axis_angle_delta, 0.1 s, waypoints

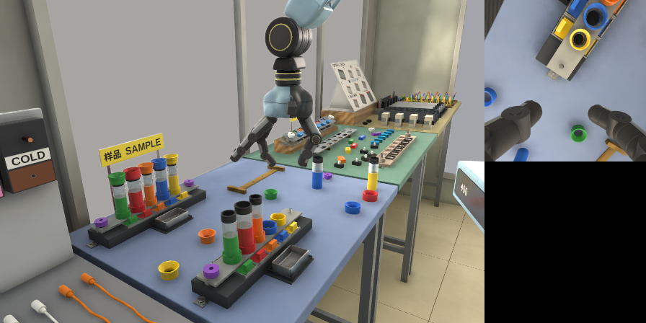R 533 -150 171, 2 0 -100, 99 16 2, 52, tips 0 -39 176, 30 124 157, 0 36 178, -30 122 159. Base. Camera 428 648 426, 25 -92 -31, -97 -25 -4

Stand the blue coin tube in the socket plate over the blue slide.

position: -2.8 -11.0 -0.8; rotation: -0.23 0.56 -0.80 0.9; gripper: 5.2; thumb: 0.0 0.0 0.0; index: 0.0 0.0 0.0; middle: 0.0 0.1 0.0; ring: 0.0 0.2 -0.3
base: -0.1 0.0 0.0
